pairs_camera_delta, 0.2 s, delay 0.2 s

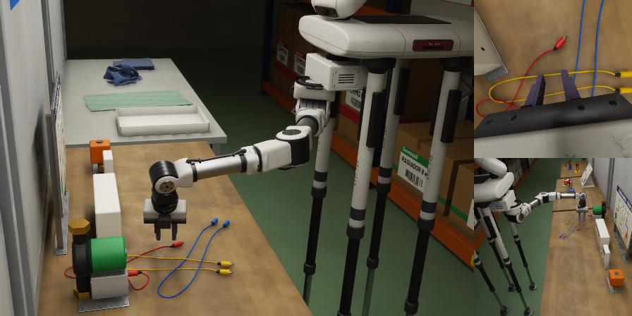R -195 212 1542, -6 74 67, 100 2 7, 32. Base. Camera 848, 4 -93 -37

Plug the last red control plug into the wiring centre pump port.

position x=+7 y=-8 z=+25 rotation rx=-0.8 ry=+17.5 rz=+6.6 | base forward=+0 left=+0 turn_left=+0.0
